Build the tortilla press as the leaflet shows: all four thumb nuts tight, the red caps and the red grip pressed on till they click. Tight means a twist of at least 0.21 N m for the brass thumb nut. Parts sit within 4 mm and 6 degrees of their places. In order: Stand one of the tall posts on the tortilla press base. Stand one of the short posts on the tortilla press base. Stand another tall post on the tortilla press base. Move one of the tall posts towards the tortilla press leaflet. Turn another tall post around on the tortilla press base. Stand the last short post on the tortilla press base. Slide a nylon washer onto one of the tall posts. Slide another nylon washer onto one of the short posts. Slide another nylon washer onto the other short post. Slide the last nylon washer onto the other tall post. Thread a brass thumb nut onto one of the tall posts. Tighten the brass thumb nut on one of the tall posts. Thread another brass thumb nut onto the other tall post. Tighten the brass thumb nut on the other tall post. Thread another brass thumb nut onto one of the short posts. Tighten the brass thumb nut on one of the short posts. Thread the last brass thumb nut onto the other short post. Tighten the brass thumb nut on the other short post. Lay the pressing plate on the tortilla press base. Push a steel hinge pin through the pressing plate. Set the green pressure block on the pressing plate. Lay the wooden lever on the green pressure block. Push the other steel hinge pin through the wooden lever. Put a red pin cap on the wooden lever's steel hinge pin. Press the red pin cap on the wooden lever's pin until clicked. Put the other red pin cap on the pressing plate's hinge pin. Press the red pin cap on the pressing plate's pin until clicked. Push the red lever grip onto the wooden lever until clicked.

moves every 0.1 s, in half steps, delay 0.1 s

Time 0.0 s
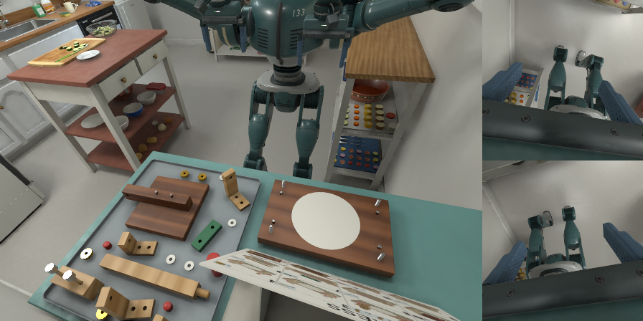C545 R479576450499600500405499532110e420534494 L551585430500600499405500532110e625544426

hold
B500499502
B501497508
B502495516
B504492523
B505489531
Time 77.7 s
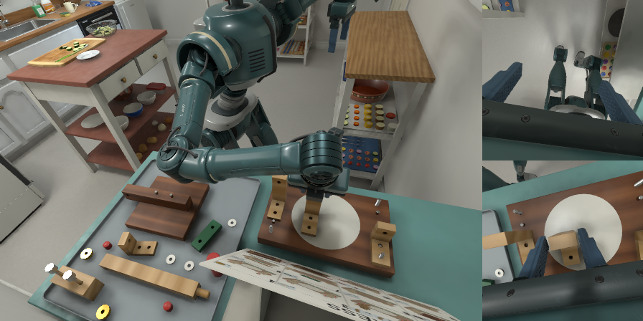C545 R531618338513592537595500468043e458591344 L574585465500600499445500416110e596544535

R490400497497500501500e503438490
R480404508489500504500e490432493
R466430523481500506503e474448498
R449468535475500510500e455472505
R439496542470500512503
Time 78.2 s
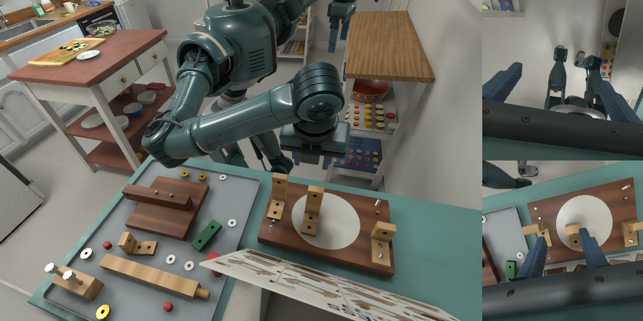C545 R524598341509597524595499468046e453577343 L574585465500600499445500416110e596544535

R437506542467500513500
R447524536471500513500
R463558526479500510500
R478574514488500505500
R491564505
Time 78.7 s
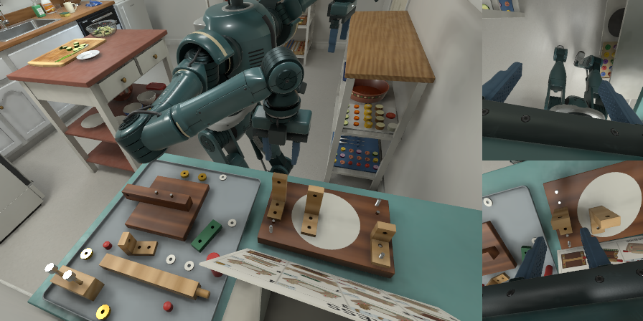C545 R511608350500600501595500467049e440577346 L574585465500600499445500416110e596544535

R499540502
R500518500
R500504500
hold
hold
R503514499500502500500
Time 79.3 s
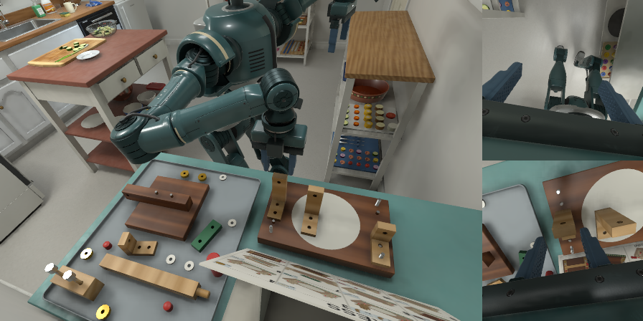C545 R511613350500600501595500468049e438577346 L574585465500600499445500416110e596544535

R504530500
R503546499
R501552498
R500540500
R500522500
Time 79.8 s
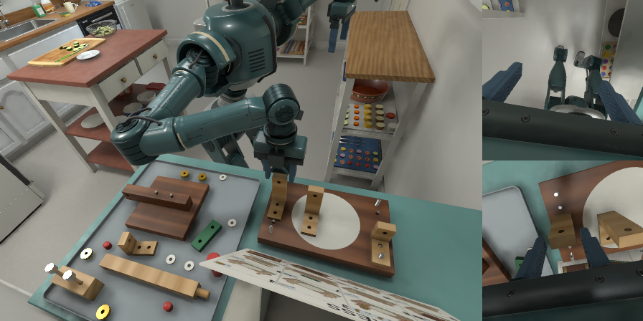C545 R511624350500600501594500467049e437579347 L574585465500600499445500416110e596544535

R500510500498502499500
hold
R500500500500500500500
R500500500500500500460
R500500500500500500460
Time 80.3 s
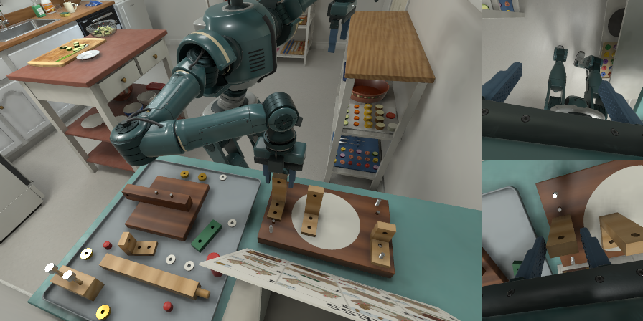C545 R512626349500600500594500466049e437579347 L574585465500600499445500416110e596544535

R500500500500500500460
R500500500500500500460
hold
hold
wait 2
R497476496
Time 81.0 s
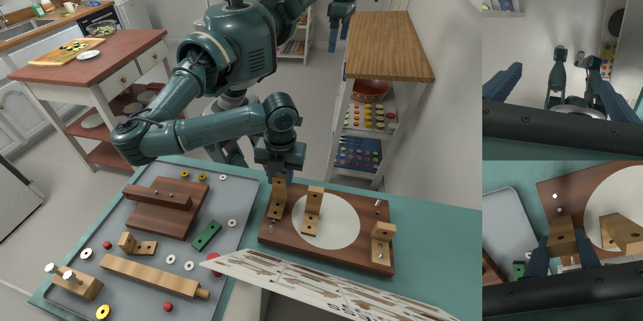C545 R512626350500600500594500466035e437579347 L574585465500600499445500416110e596544535

R495454487
R486446460500498500500
R480454441
R481482448
R489508468500498500500
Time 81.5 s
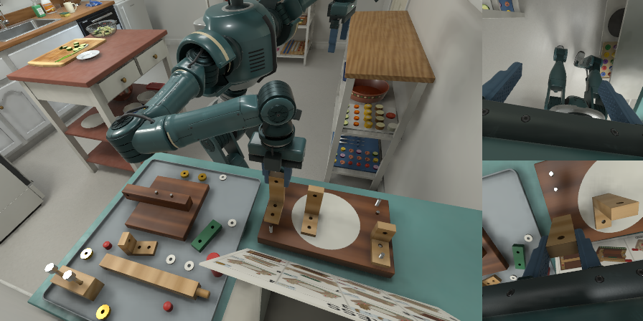C545 R508615339500600501594500467035e435577347 L574585465500600499445500416110e596544535

R495512487
hold
R500500500
hold
hold
R500504500
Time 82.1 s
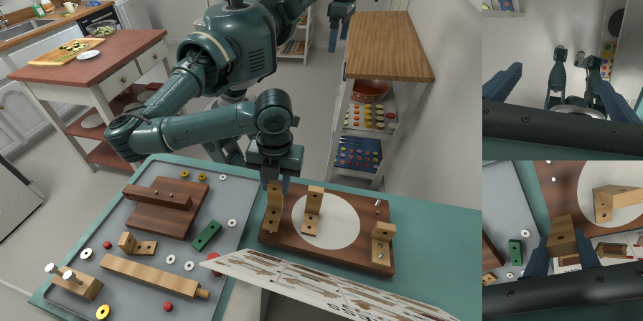C545 R507617338500600500595500468035e435577348 L574585465500600499445500416110e596544535

R500508500500502500500
R499512502
R499512502
R500510500
R500510500
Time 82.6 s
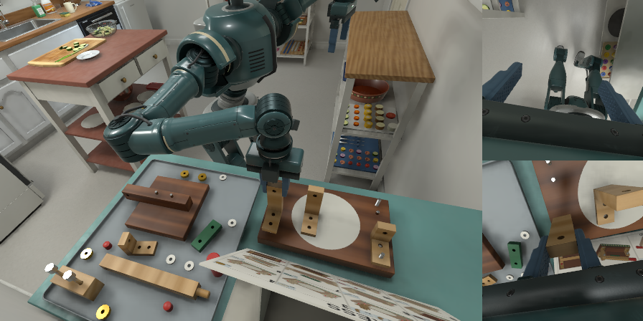C545 R507619338500600500594500467035e434577348 L574585465500600499445500416110e596544535

R500510500
R500512500
R500512500
R500510500
R500510500
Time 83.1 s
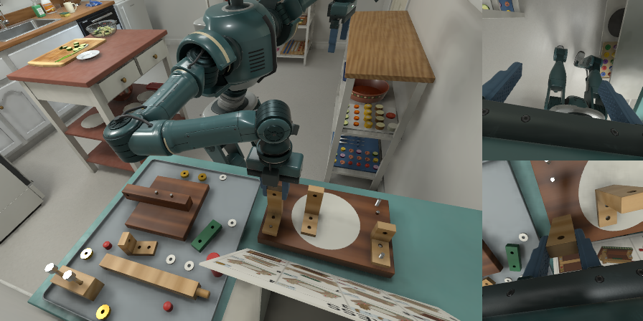C545 R507623338500600500594500467035e434578348 L574585465500600499445500416110e596544535

R500512500
R500512500
R500510500
R500510500
R500510500
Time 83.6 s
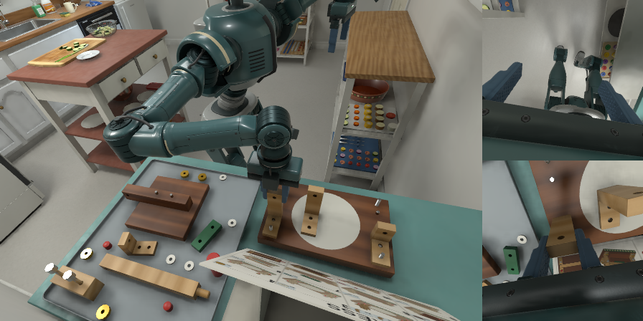C545 R507625338500600500594500467035e433578348 L574585465500600499445500416110e596544535

R500500500
hold
hold
hold
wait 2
R500500500500500500510
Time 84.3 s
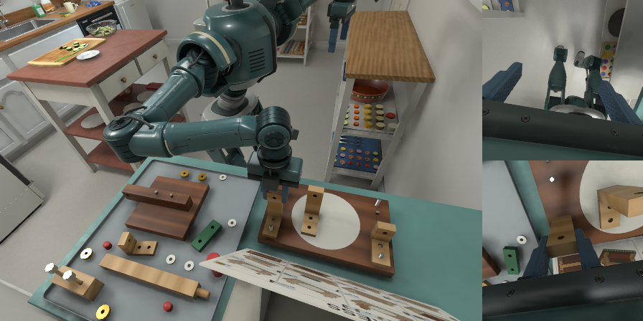C545 R507625338500600500594500467035e433578348 L574585465500600499445500416110e596544535

R500500500501500498508
hold
R500500500500500500500
R500498500
R500474500
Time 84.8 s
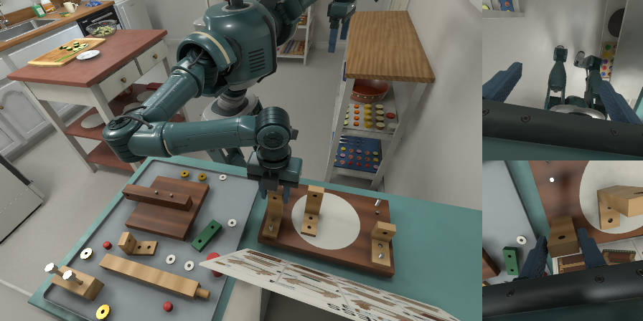C545 R507626338501600500594500467043e433578348 L574585465500600499445500416110e596544535

R500444500
R512438499
R525450499500500500503
R547470499
R570486499500500500506
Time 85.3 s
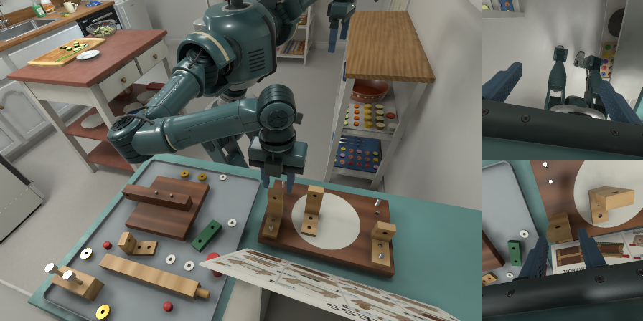C545 R511613337501600500594499467043e441578345 L574585465501600499445500416110e596544535

R580490499
R580490499499498502500e586504484
R561500499e563498491
R536514500e530502497
R516516499
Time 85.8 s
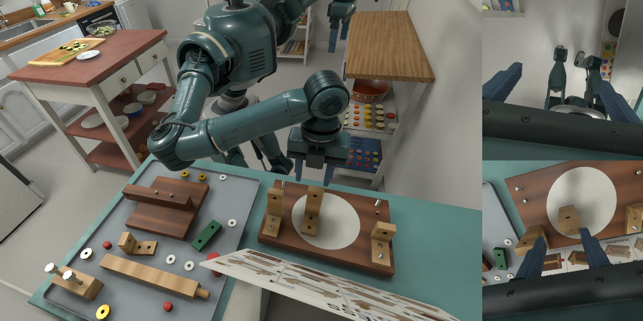C545 R531612338500600500595500468049e459580342 L574585465500600499445500416110e596544535

hold
hold
hold
R500516500
R500532500500502500500
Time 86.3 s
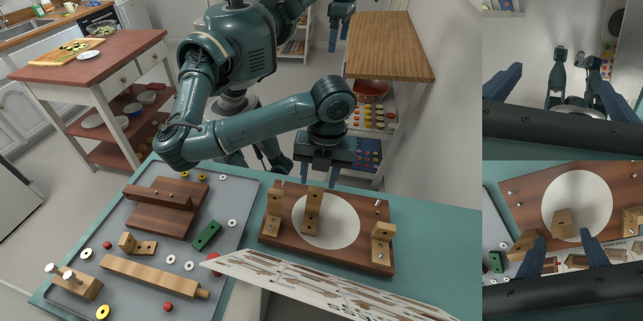C545 R531613337500600500595500468049e460581342 L574585465500600499445500416110e596543535

R500548500
R500552500
R499540502
R499524502
R500510500
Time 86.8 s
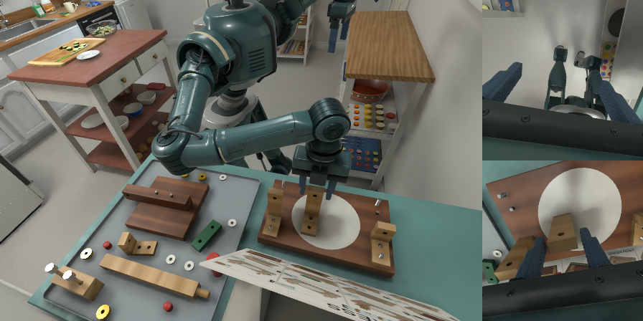C545 R531625338500600500594500467049e458584343 L574585465500600499445500416110e596543535

hold
hold
R500500500500500500460
R500500500500500500460
R500500500500500500460
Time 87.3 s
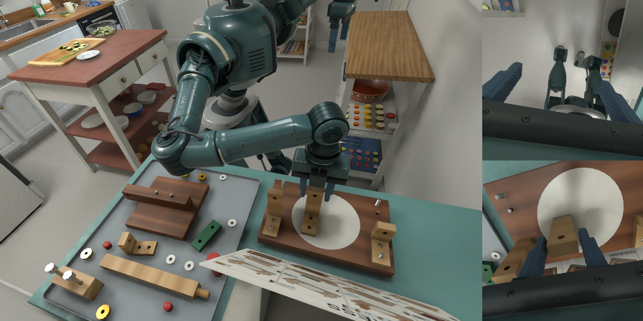C545 R531626338500600500594500467036e458584343 L574585465500600499445500416110e596543535

R500500500500500500464
hold
hold
R497486501500492500500
R496472503500484500500
R496472504500474500500
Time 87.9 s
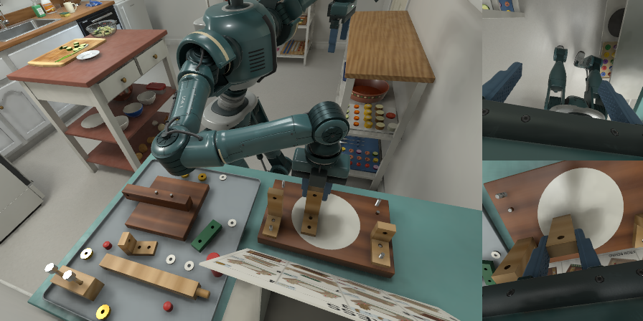C545 R531624338500600500596500471035e458583342 L574585465500600499445500416110e596543535

R493480505498468499500
R491488505498466499500
R491490505500464500500
R493492505500464500500
R493494505500464500500
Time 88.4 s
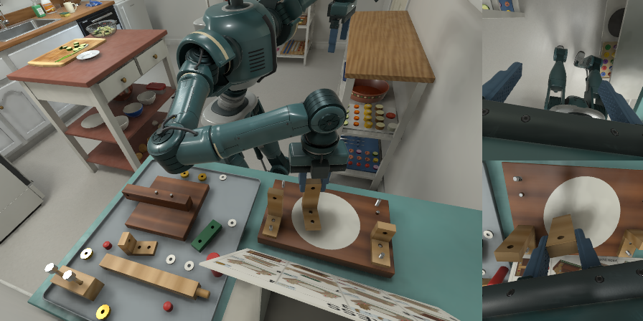C545 R529619339500600500600500502035e456582342 L574585465500600499445500416110e596543535

R493494505500464500500
R493494505500466500500
R491496505500466500500
R491498505500464500500
R493498505500464500500
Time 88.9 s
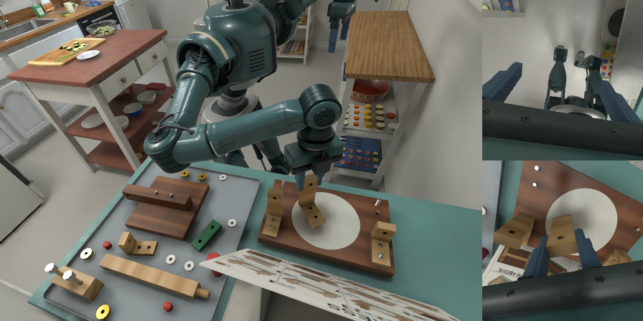C545 R527618340500600500594500535035e454582343 L574585465500600499445500416110e596543535

R493498505500464500500
R493496505500464500500
R491496505500466500500
R491498505498466499500
R493498505498464499500
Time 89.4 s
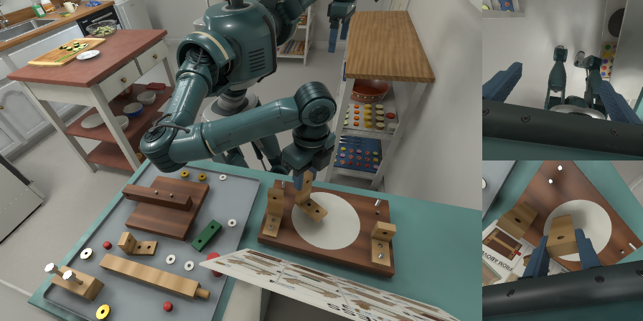C545 R525617342500600500576500565035e452581343 L574585465500600499445500416110e596543535

R493496505500464500500
R493496505500466500500
R493498505500466500500
R491498505500464500500
R491498505500464500500
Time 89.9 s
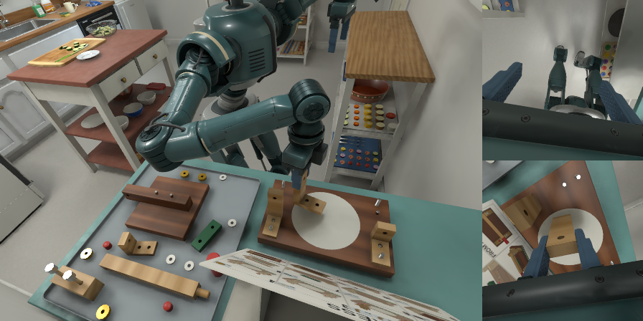C545 R523617343500600500550500587035e450581343 L574585465500600499445500416110e596543535

R493496505500466500500
R493496505500466500500
R493498505500464500500e488490501
R493498505500464500500
R491496505501464498500
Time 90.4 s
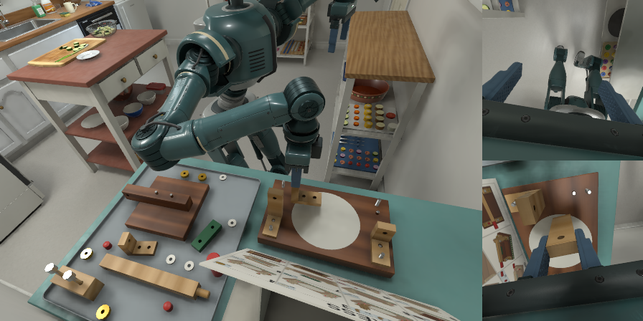C545 R520616345500600500518500598035e448579344 L574585465500600499445500416110e596544535

R491496505501464498500
R493498505498466499500
R493498505498466499500
R491498505500464500500
R491498505500464500500
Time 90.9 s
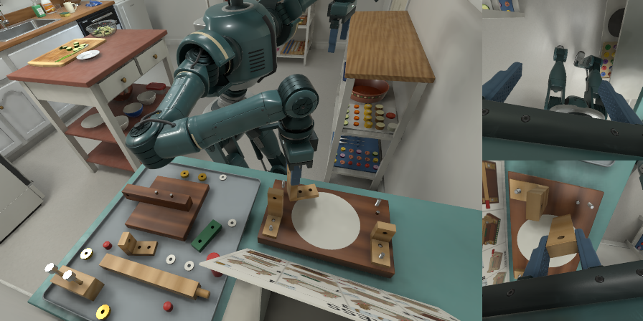C545 R518615346500600500484500599035e445579344 L574585465500600499445500416110e596544535

R493498505500466500500
R493496505500466500500
R493496505500464500500
R491496505500464500500
R491498505500464500500
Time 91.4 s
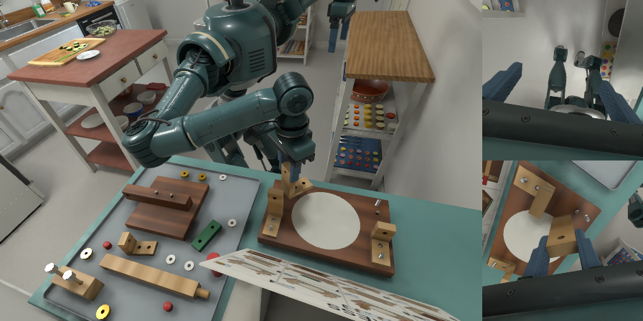C545 R516615347500600501452499588035e443579345 L574585465500600499445500416110e596544535

R493498505500466500500
R492498507498466499500
R492498507498464499500
R493500505500464500500
R491500505500464500500
